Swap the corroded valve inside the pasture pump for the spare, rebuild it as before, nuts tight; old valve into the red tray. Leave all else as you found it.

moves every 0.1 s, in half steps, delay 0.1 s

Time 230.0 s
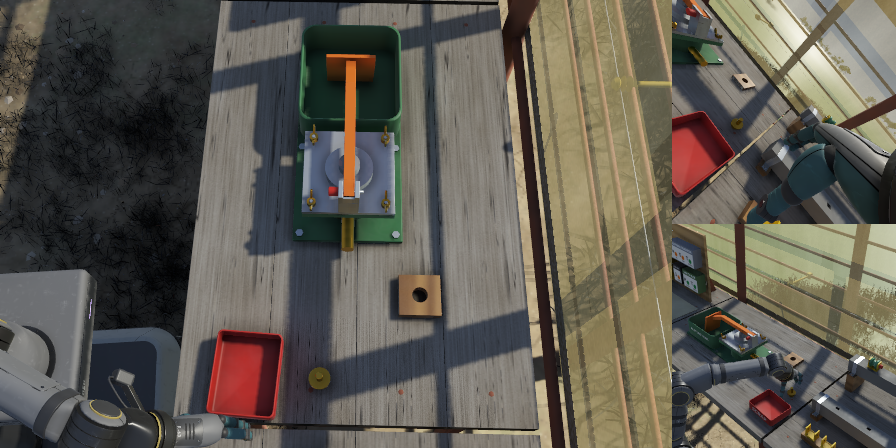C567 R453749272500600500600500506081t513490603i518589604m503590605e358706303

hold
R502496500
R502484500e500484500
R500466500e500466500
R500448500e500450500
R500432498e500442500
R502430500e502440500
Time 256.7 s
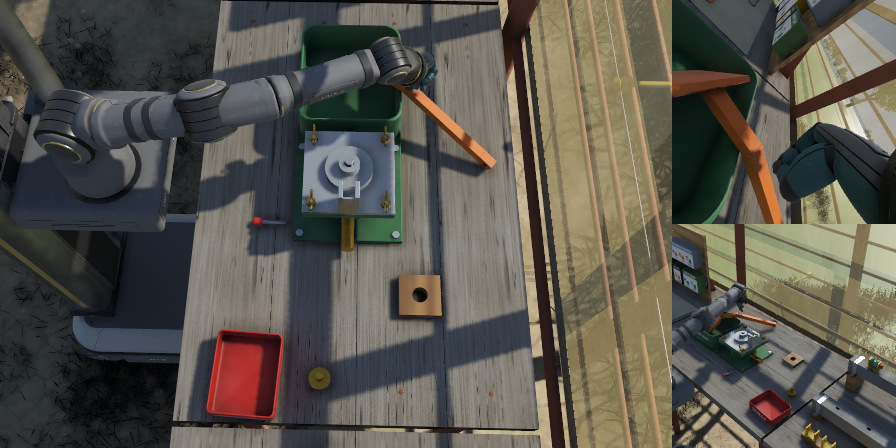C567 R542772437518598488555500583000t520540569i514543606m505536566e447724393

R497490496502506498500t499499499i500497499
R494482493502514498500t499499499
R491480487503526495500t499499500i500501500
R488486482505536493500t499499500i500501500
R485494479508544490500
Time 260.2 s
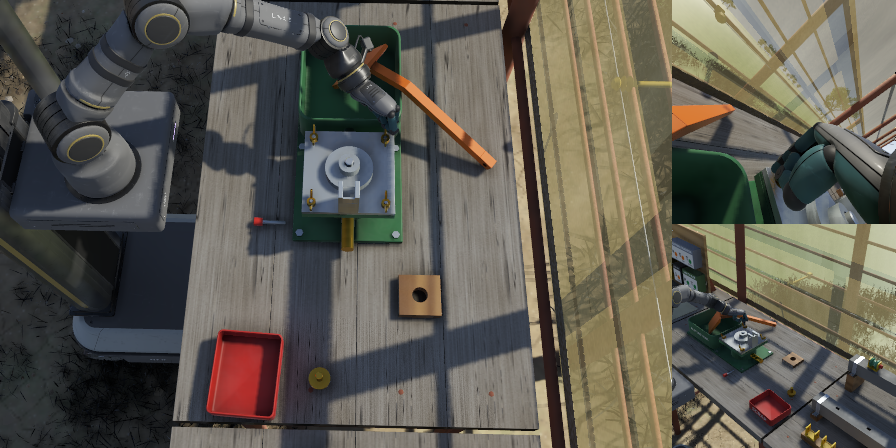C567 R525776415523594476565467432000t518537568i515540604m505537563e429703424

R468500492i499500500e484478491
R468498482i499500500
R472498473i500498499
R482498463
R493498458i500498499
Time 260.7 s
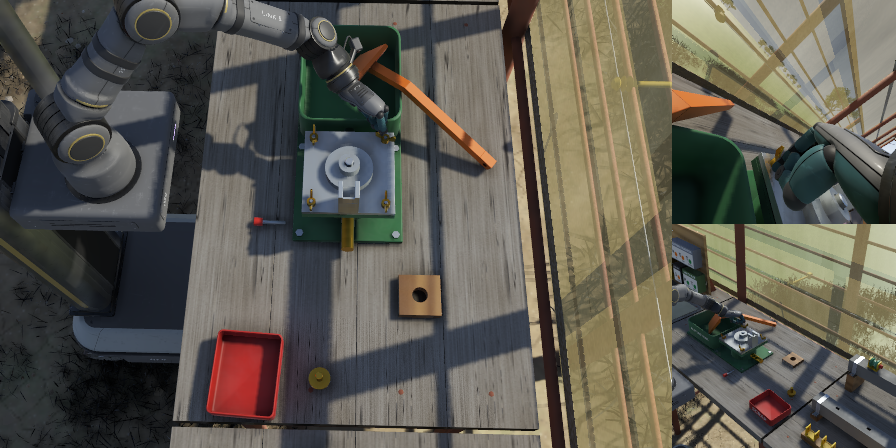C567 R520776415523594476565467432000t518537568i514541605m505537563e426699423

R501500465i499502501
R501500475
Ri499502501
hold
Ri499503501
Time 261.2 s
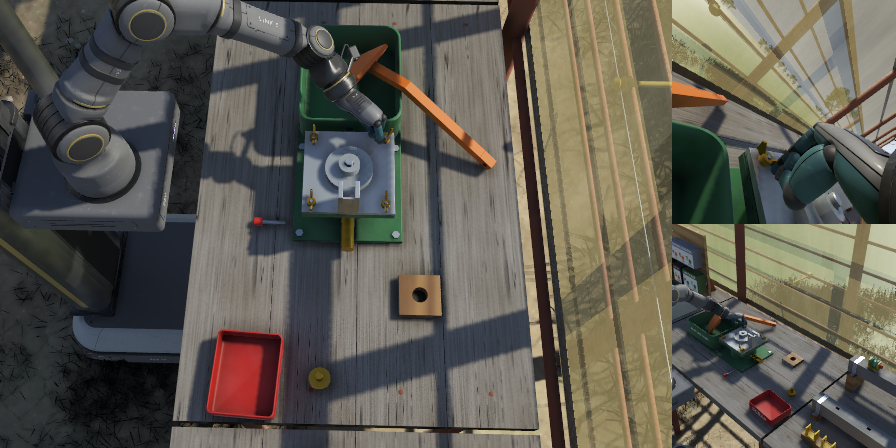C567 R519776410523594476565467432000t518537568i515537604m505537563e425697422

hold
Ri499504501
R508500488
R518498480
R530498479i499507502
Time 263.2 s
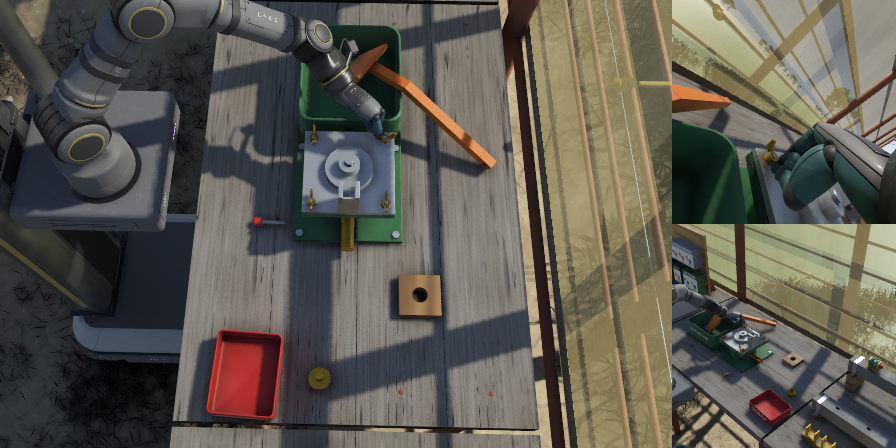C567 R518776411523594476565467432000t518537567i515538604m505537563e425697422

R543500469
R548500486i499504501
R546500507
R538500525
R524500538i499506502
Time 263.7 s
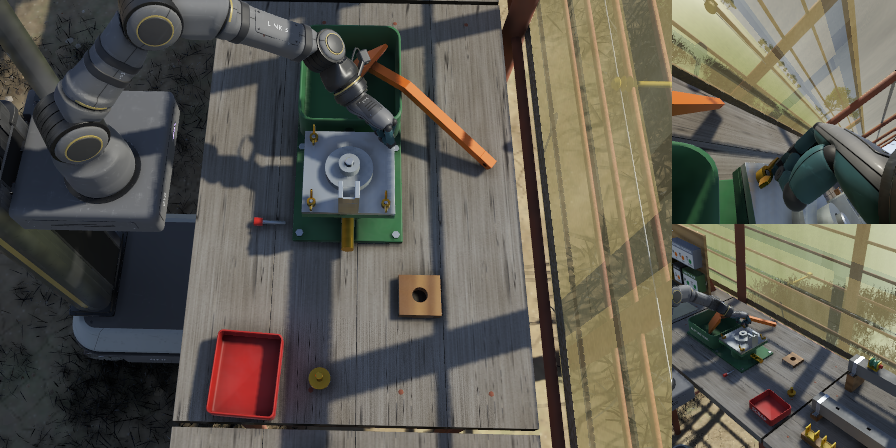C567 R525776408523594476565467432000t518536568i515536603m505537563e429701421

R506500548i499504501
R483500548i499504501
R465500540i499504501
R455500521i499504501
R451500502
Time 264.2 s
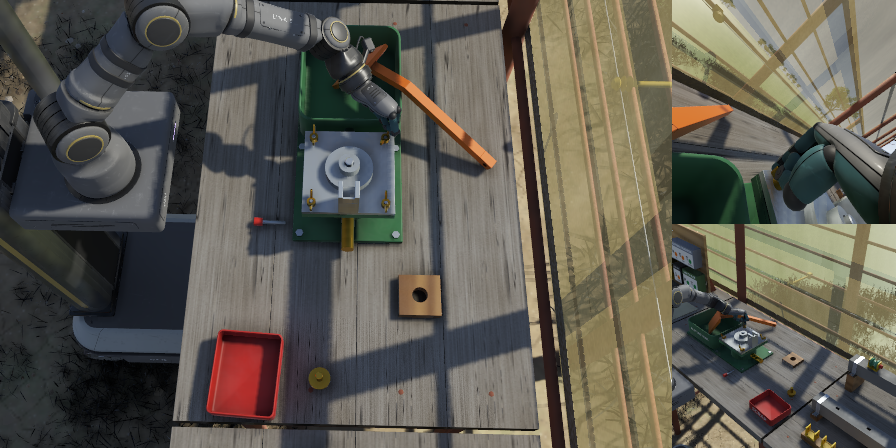C567 R524776415523594476565467431000t518537568i514542605m505537563e428701424

R458500482
R468500464
R486500452i499500500
R505500446i499503501
R523500452i499503501
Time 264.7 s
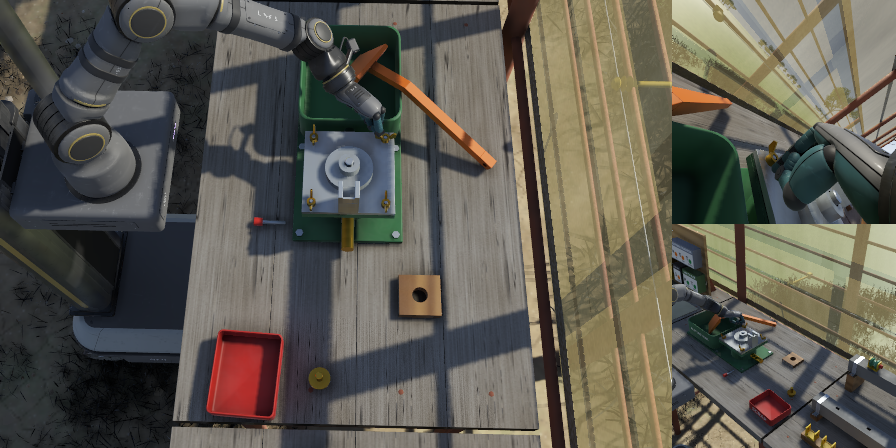C567 R518776412523594476565467432000t518537567i515540604m505537563e425697422

R539500463
R547498480
R549498500i499506502
R541500518
R530502535
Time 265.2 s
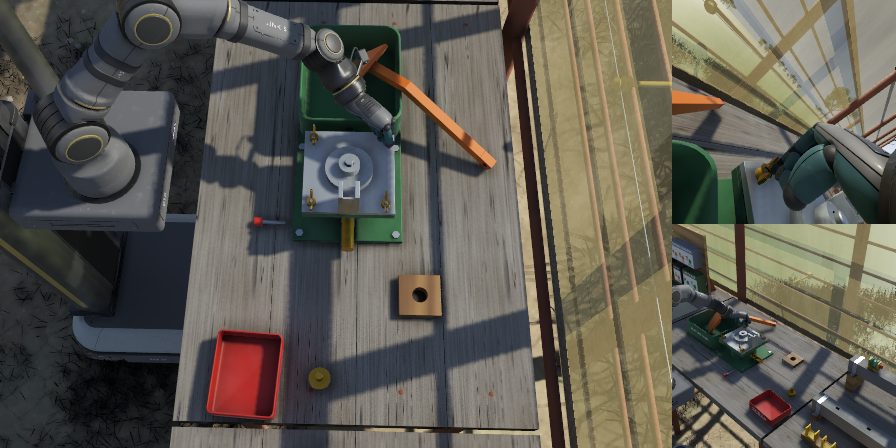C567 R525775408523594476565467431000t518537567i514541605m505537563e429701421

R509502545
R489498547i499501500
R472498541
R459500527
R451500508
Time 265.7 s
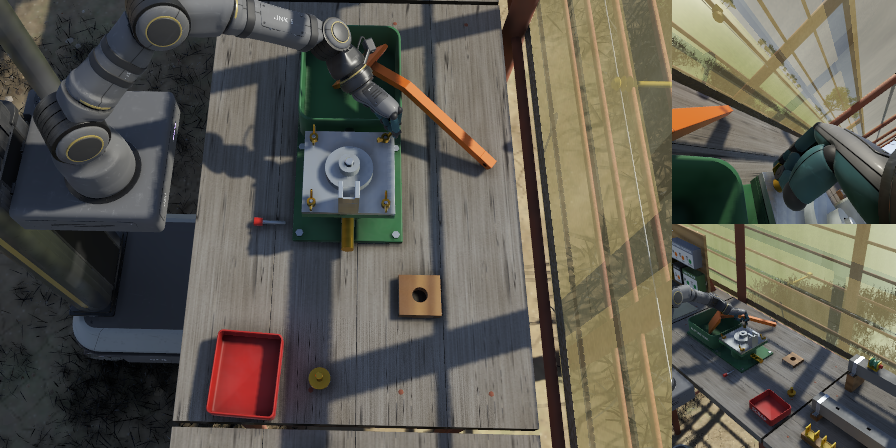C567 R525775415523594476565467432000t518537567i513546606m505537563e428702424

R452500487i500498499
R463500467i500497499
R478498451i501495498
R497498445
R516498448i500500499
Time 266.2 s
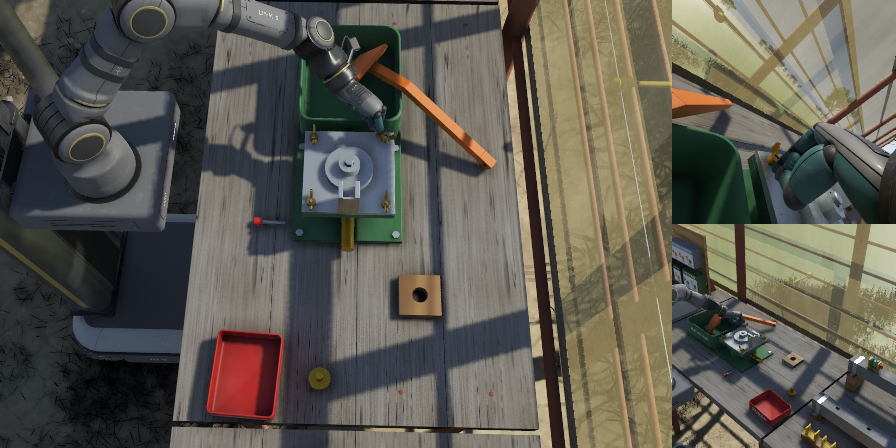C567 R518775413523594476565467432000t518537568i515538604m505537563e424697423

R532498459i500500499
R543498473i499502500
R547500492i499504501
R545500511i499505502
R535500530i499506502
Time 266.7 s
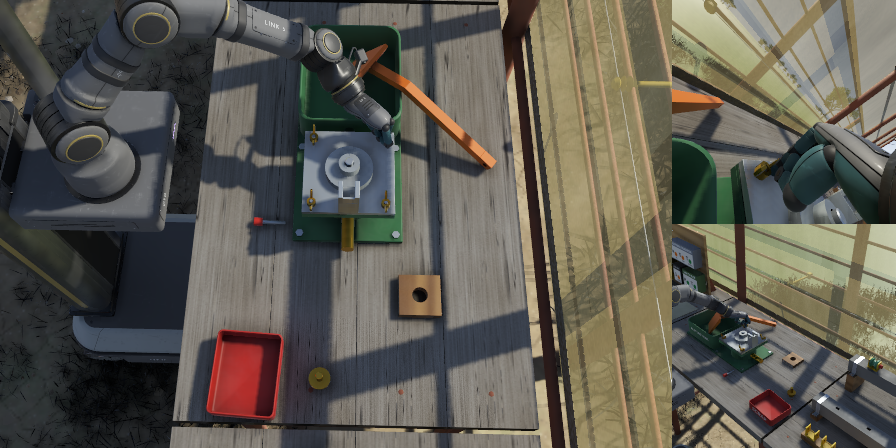C567 R524775408522594476565467432000t518536568i515535603m505537563e429701422

R519500541
R497500546i499505501
R476500544i499505501
R462500532i499505501
R454500514
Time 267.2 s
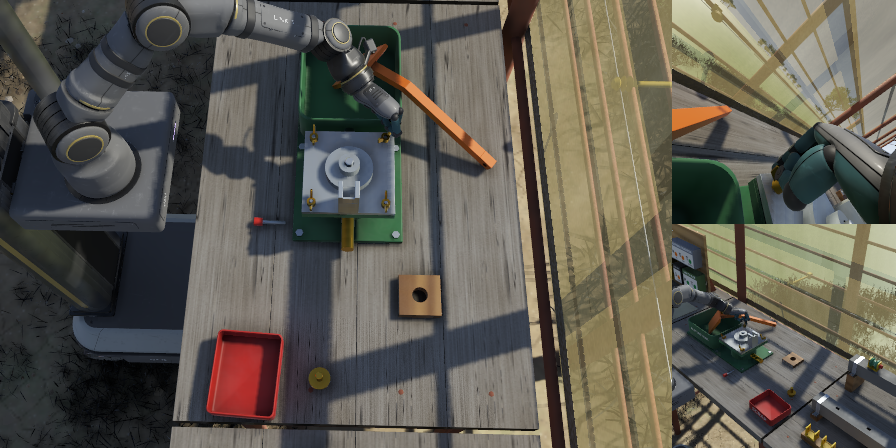C567 R526775415523594476565467432000t518537568i514542605m505537563e429702424

R455500491
R464500473
R474500464i500500499
R484500471500502502500
R492498479i499503500
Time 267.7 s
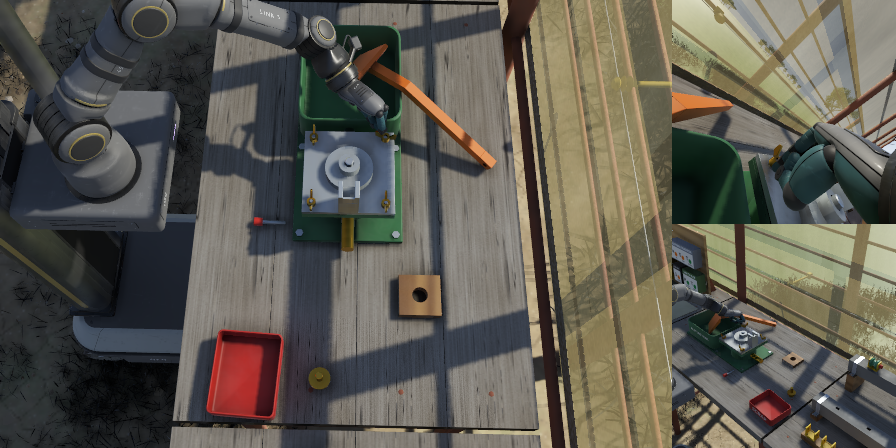C567 R519775414523594476565467432000t518537568i515540604m505537563e425698423

Ri499504500
hold
hold
Ri499505501
R500498492i499506501
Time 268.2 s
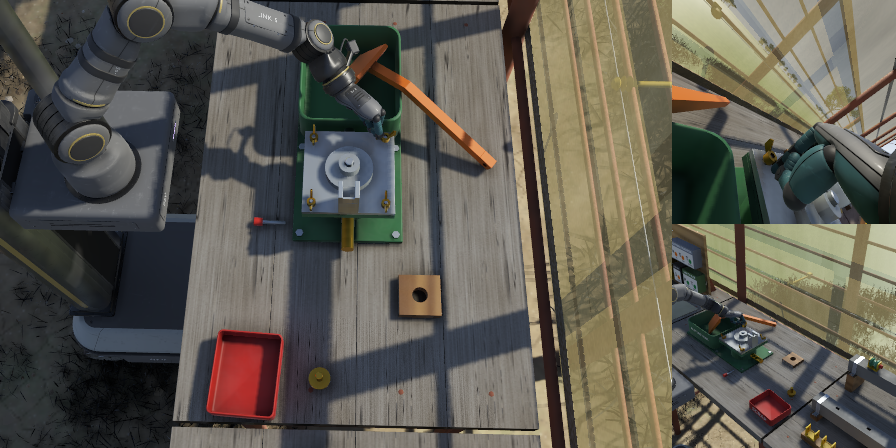C567 R518775412522595477565468431000t518537568i515539604m505537563e424697423

R504498479
R510498467i499507501
R521498461
R532500465i498508501
R542500477i498508502
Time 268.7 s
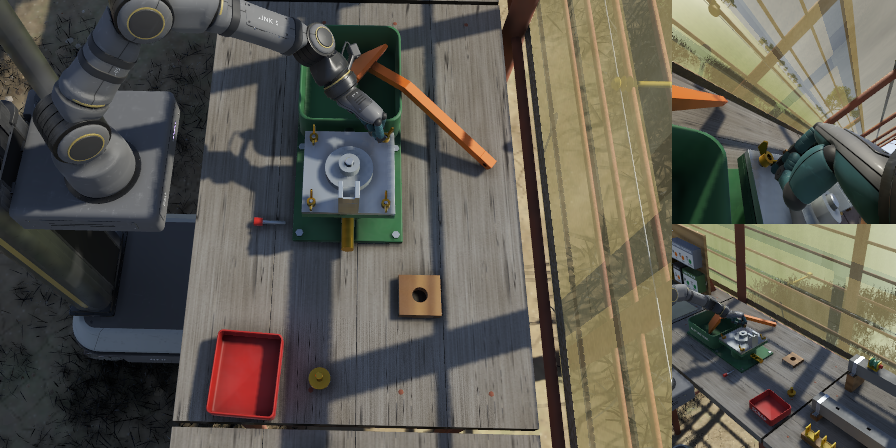C567 R519775410522595477565468431000t518537568i515538604m505537563e425697422

R545500493i498508502
R538500515i499502501
R528500527i500499500
R515500523
hold
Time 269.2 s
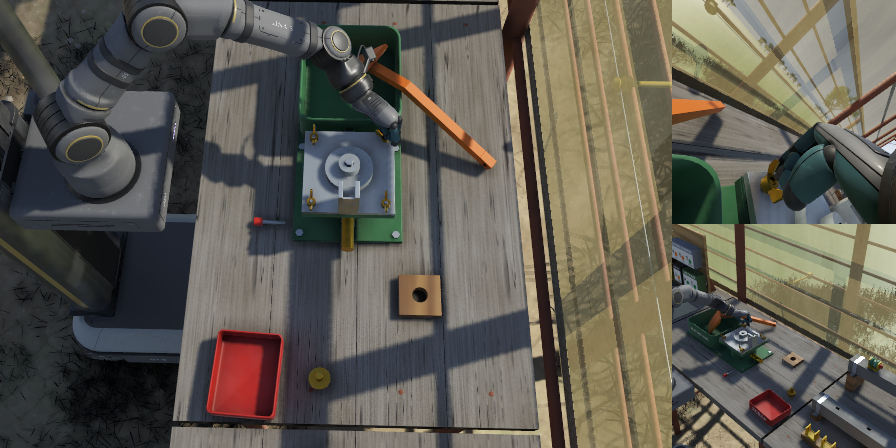C567 R526775409522595476565468431000t518537568i514542605m505537563e430702422

R503498505i500499500
hold
hold
hold
R499482494
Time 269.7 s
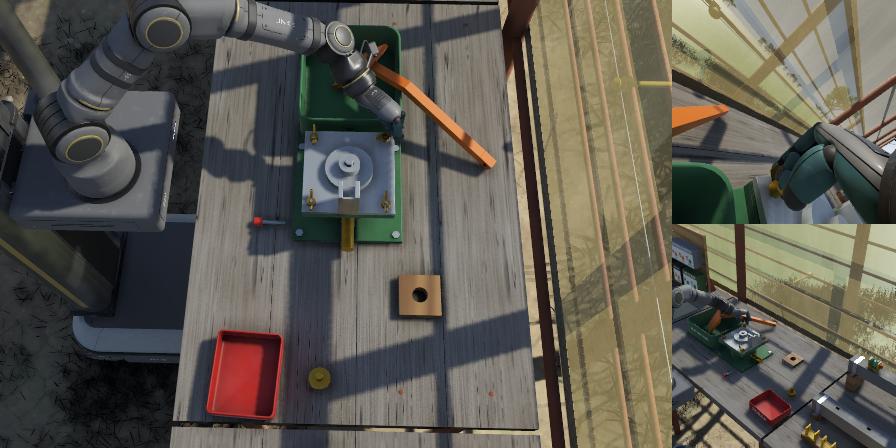C567 R527775411522595476565468431000t518537568i514541605m505537563e430703423

R494466491
R470456494e470462484
R441460502e452448483
R408474509
R380490514
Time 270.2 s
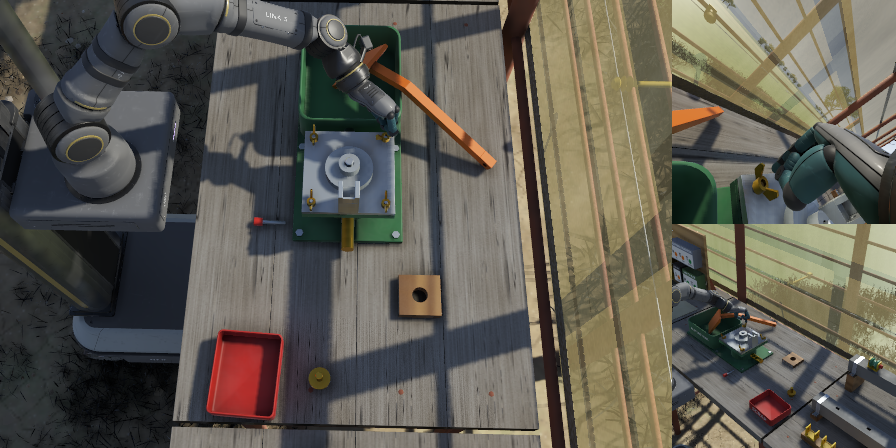C567 R523769411522595477565468431000t518537568i514541605m505537563e427698421

R367500517
R361508518
R373516516
R390526512
R426538507
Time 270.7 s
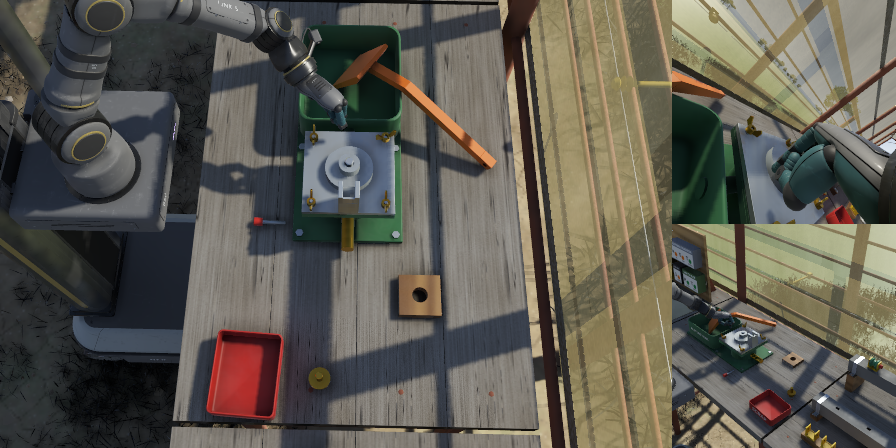C567 R497770415523595477565467432000t518537568i514541605m505537563e410686418

R458544503
R476536505
R481522508
R478508511
R473502508
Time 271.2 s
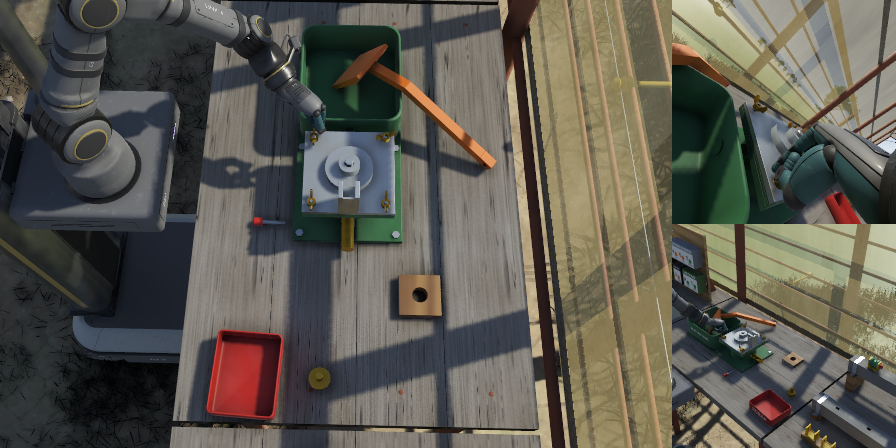C567 R490776416522595476565467431000t518537568i514541605m505537563e409686419

R470500502
R468500494
R470500482
R474500475i500497499
R481500475
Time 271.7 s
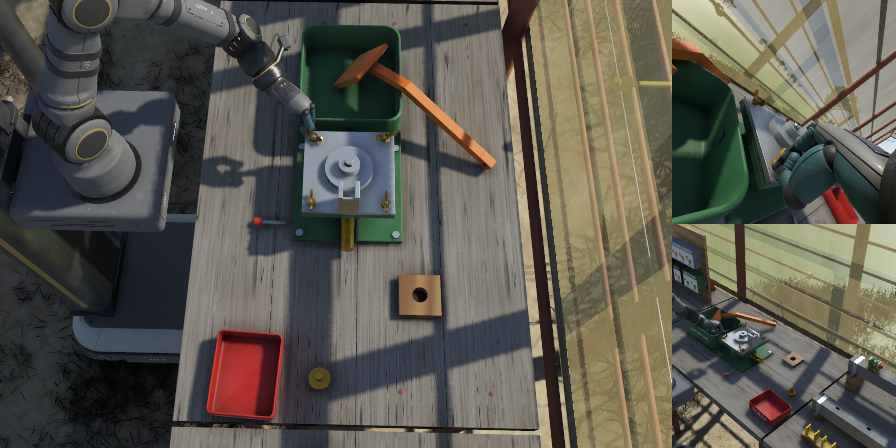C567 R485776416522595477565468432000t518537568i514540605m505537563e406685417

Ri500498499
hold
Ri500501501
Ri499503501
hold
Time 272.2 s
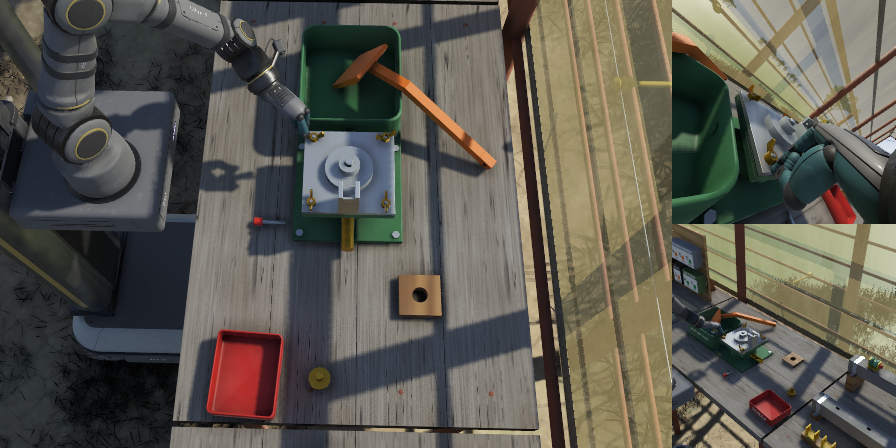C567 R483776414522595476565468431000t518537568i515537604m505537563e405684416

Ri500501500
R503498487i500502501
R505498473
R513498463
R526500460i499504502
R539500470i499505502
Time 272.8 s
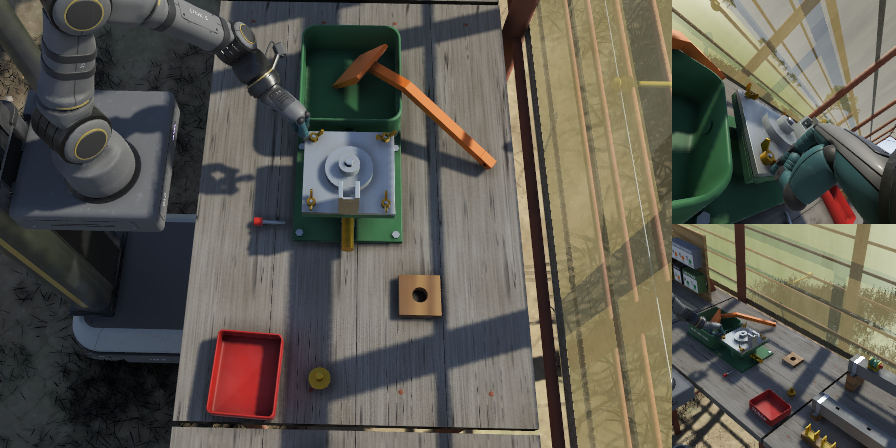C567 R483776411522595476565468431000t518536568i515536603m505537563e405684415

R548500484
R548498504
R542498524i498507502
R527500539i498508502
R506500550i498506502
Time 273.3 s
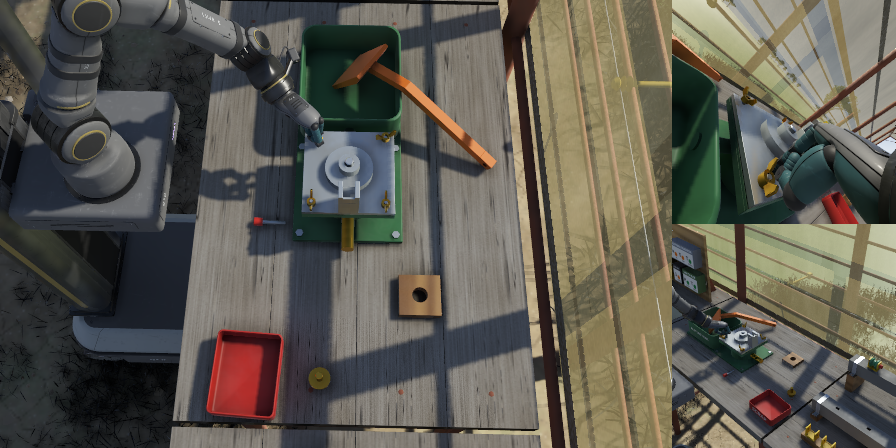C567 R491776410522595476565468431000t518537568i514541605m505537563e410686417

R485500546i499503501
R467500537
R457500519i500496499
R449500500i501494498
R455498479i501493498
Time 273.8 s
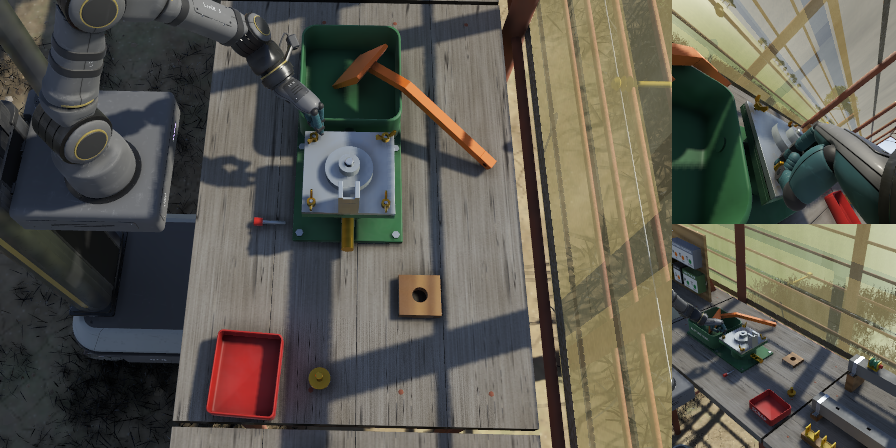C567 R488776417522595477565468432000t518537567i513549607m505537563e408685418

R463500459i500492498
R483498448i500493498
R505500444i500497499
R527500452i500499500
R542500465
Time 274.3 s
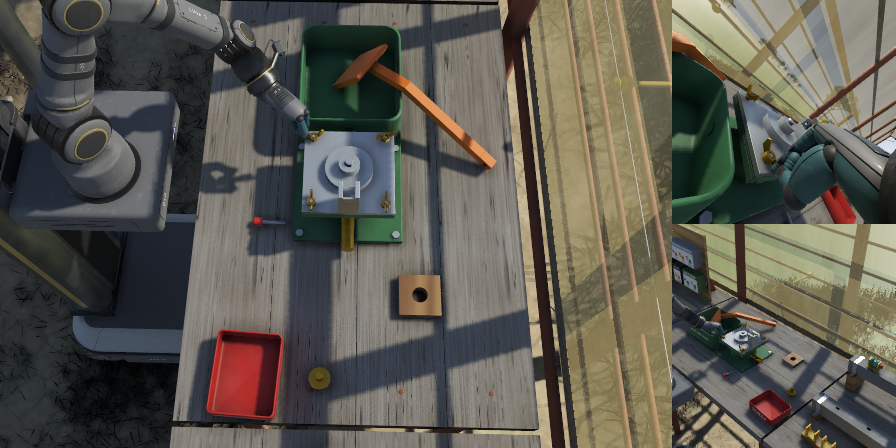C567 R483776412522595477565468432000t518537567i515537603m505537563e405684415

R547500482
R549500502
R542500524i499505502
R528500539i499506502
R508500547i498506502
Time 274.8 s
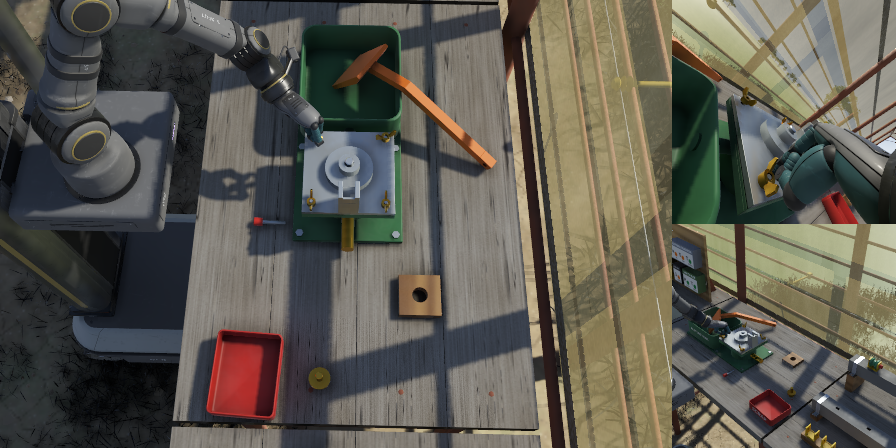C567 R491776410522595476565468431000t518537568i515538604m505537563e410686417

R485498546i499504501
R467498537i499502500
R455500521
R451500502i500499499
R455500481i500497499
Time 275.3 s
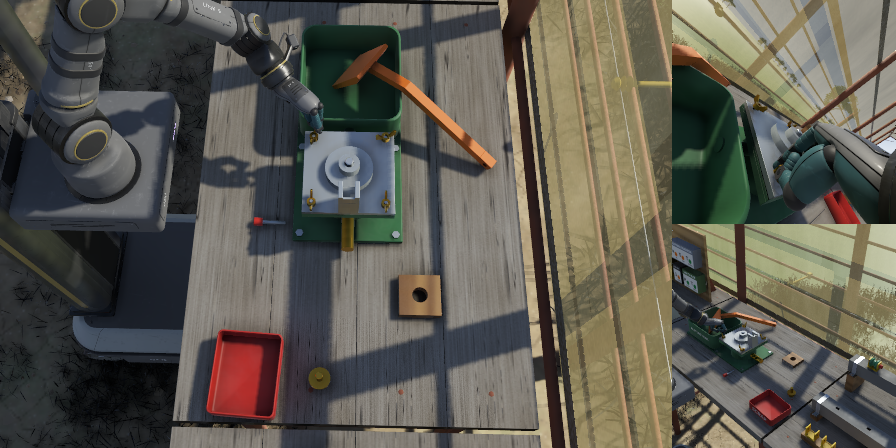C567 R489776417522595476565468431000t518537567i514545606m505537563e408686418

R468500462i500497499
R485500448i500498499
R508498447i499502500
R525498452i499502500
R540498467i499502501
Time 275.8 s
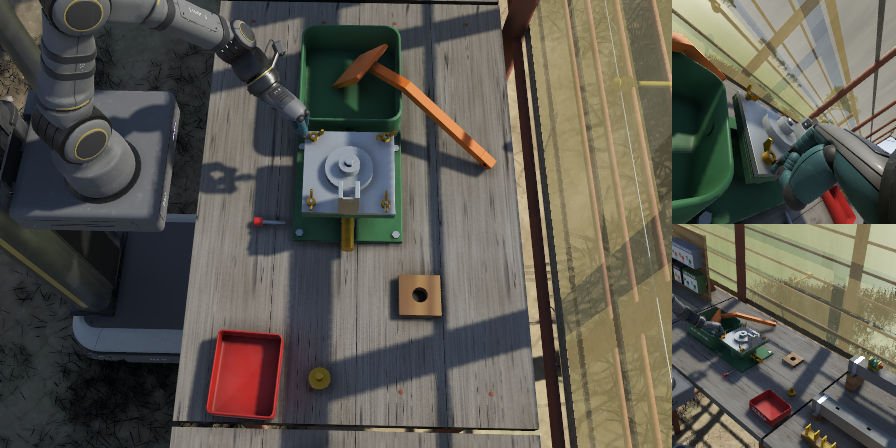C567 R484776411522595476565468432000t518536568i515537603m505537563e405683415

R550498484
R549500502
R542500524i499506502
R526500538i498507502
R508500547i498507502
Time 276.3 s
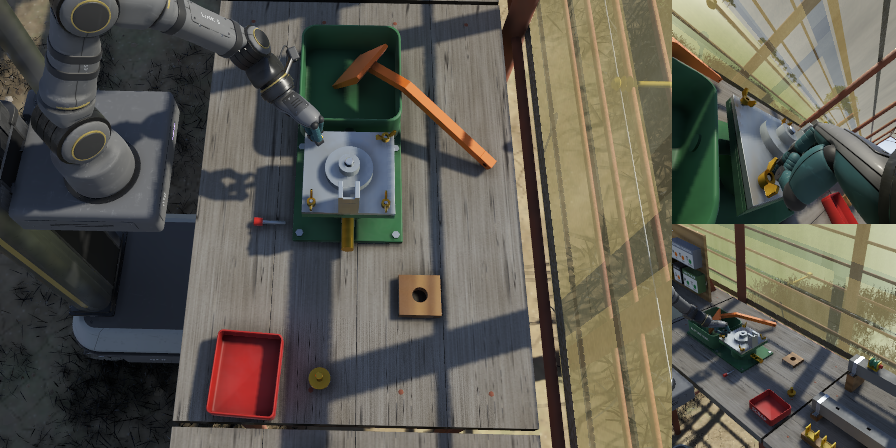C567 R491776410522595476565468431000t518537568i515539604m505537563e409686417

R485500546i499503501
R467500537i499502501
R455500521
R451500500
R455500481i500496499
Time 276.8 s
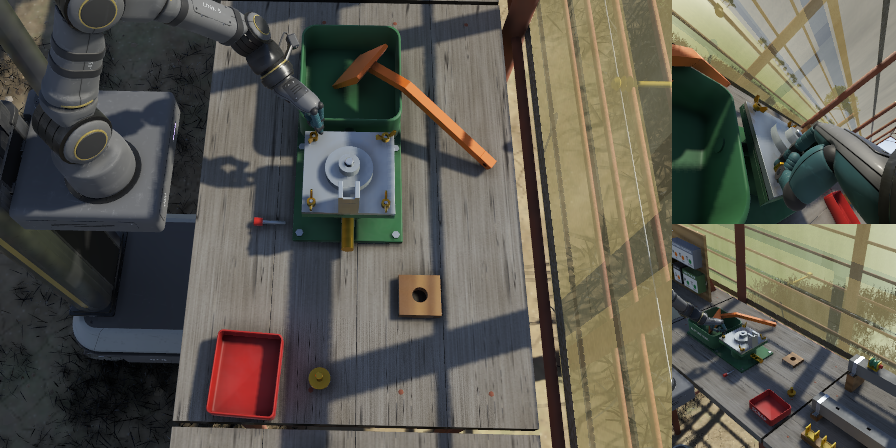C567 R488776417522595477565468431000t518537567i513548607m505537563e407685418

R463500459
R481498447i500496499
R505498444i500496499
R527498452i500497499
R542498465
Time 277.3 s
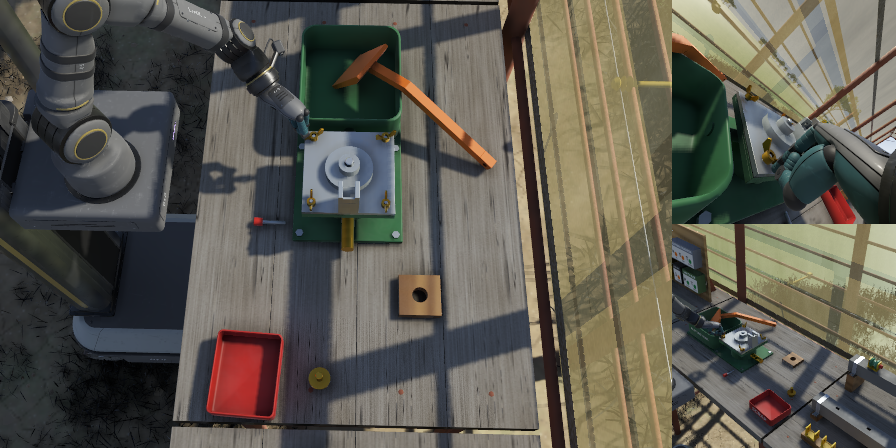C567 R483775412522595476565468432000t518537567i515539604m505537563e405683415

R548500484
R550500504i499502501
R542500524i499503501
R528500539i499504501
R507500545i499505502
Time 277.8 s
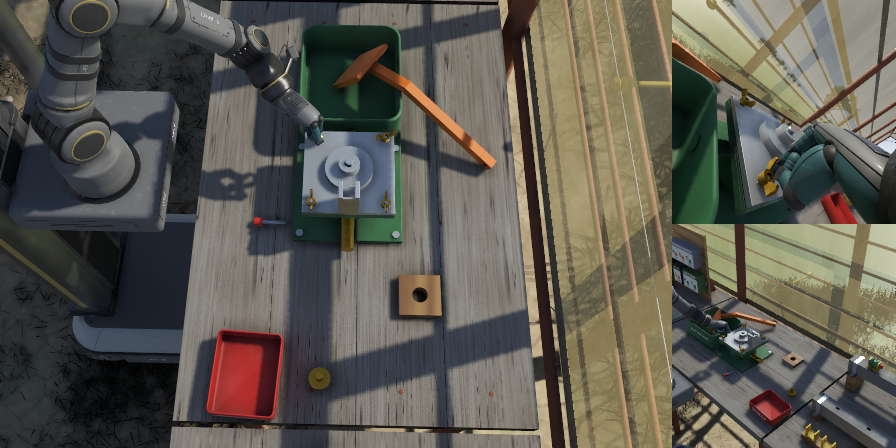C567 R491775410522595476565468431000t518537568i515537603m505537563e409686417

R485500546i499502501
R467500537i499501500
R457500521i499500500
R455500499i500498499
R461500479i500497499
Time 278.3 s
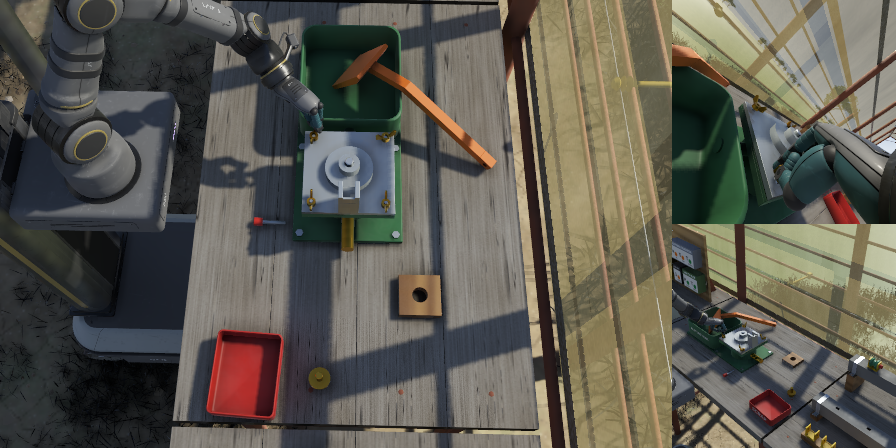C567 R488775417522595476565468431000t518537567i514544606m505537563e407685418

R472498471i500497499
hold
Ri500499500
R499500494
hold
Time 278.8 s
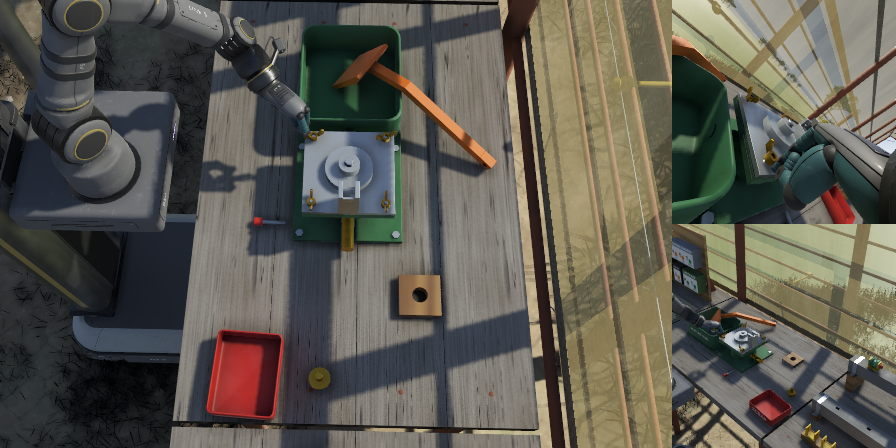C567 R483775414522595476565468431000t518537567i514541605m505537563e405683415

hold
hold
R502496498
R502480502
R506462499500502500500
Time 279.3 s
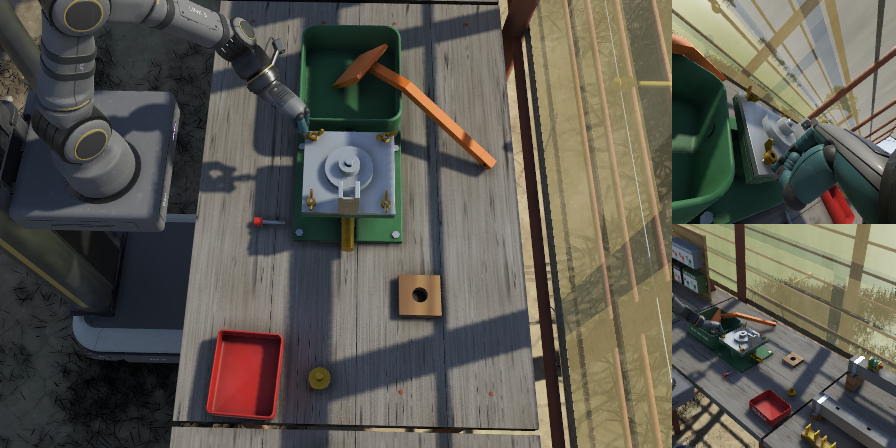C567 R483775414522595476565468431000t518537567i514541605m505537563e405683415

R510454480500512500500
R513458454500526500500
R518472427500538500500
R520484410500546500500
R523494401500550500500
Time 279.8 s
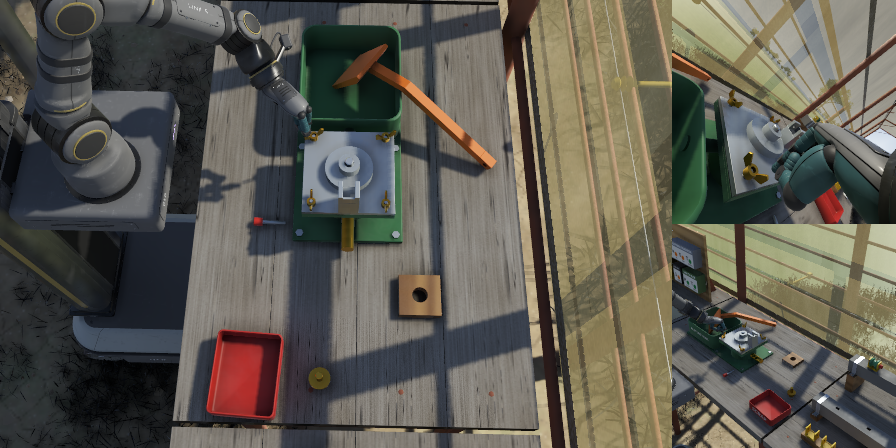C567 R485768409520595474558468425000t518537567i514541605m505537563e404682413

R524498397500552500500
R524500397500554500500
R522502397500554500500
R518516410500546500500
R514532428500536500500
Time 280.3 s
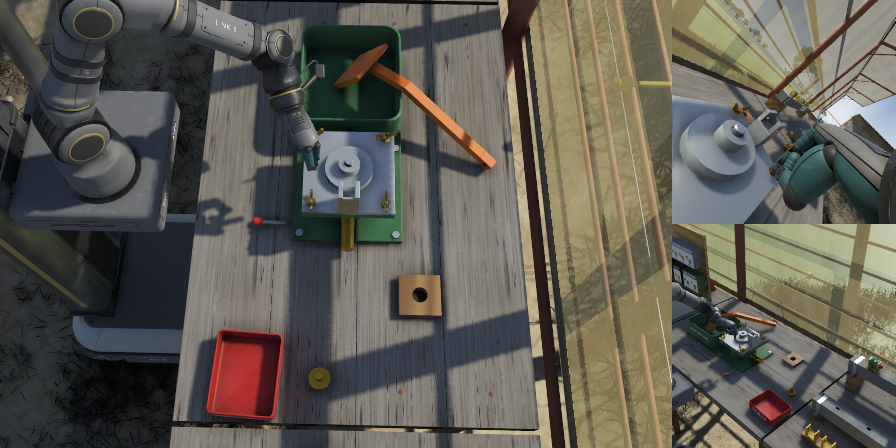C567 R489768388509595469526468409000t518537567i514541605m505537563e414687414

R511546453500524500500
R505550474
R497540495
R487524505
R479510508
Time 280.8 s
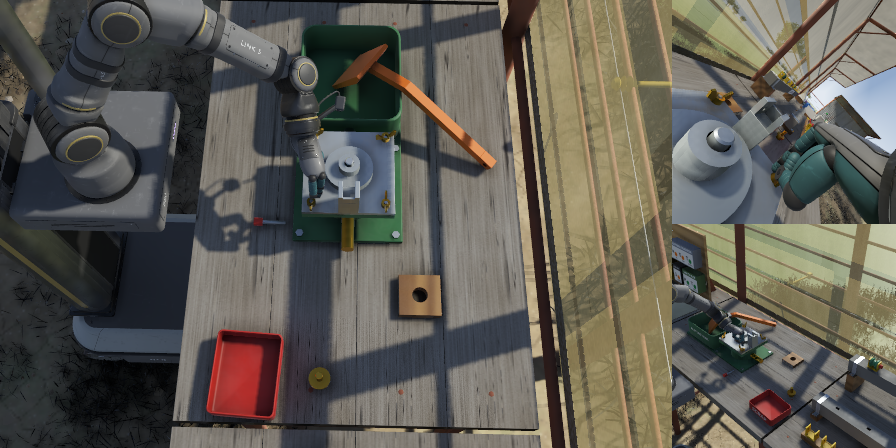C567 R490776381504595468514468406000t518537567i514541605m505537563e420691416

R473504508
R470500502
R467500497i500499500
R466500485500500500500
R470500474
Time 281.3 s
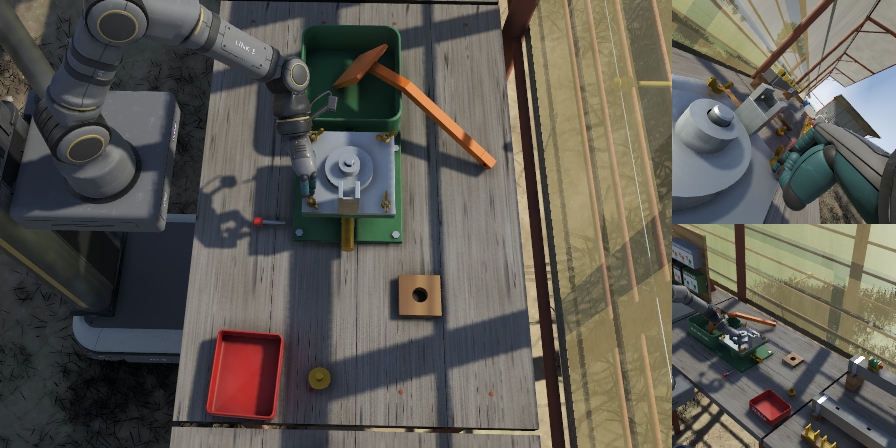C567 R485776382505595468514468406000t518537567i515539604m505537563e417689415

R482498463
R493498458
R499498465
Ri499504501
Ri499505502
